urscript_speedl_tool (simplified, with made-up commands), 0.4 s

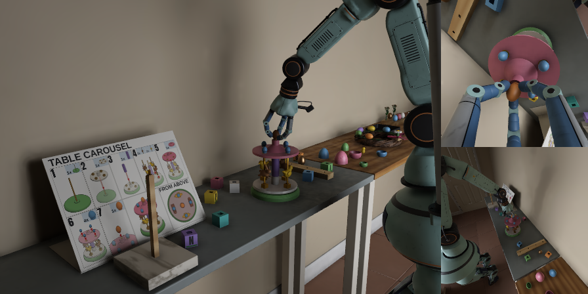R 189 336 1388, -20 95 25, -43 14 -89, 18, tips 0 -17 146, 13 8 144, -17 8 146. Base. Camera 1354, -1 26 97, 100 2 0

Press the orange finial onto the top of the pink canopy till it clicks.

speedl(in_tool([-0.002, -0.001, 0.002, 0.00, 0.00, 0.00]), a=5)
rq_move(209)
set_thumb([0.000, -0.048, 0.019])
set_index([0.051, 0.030, 0.025])
set_middle([-0.058, 0.029, 0.028])
set_base([0.000, 0.000, 0.000])
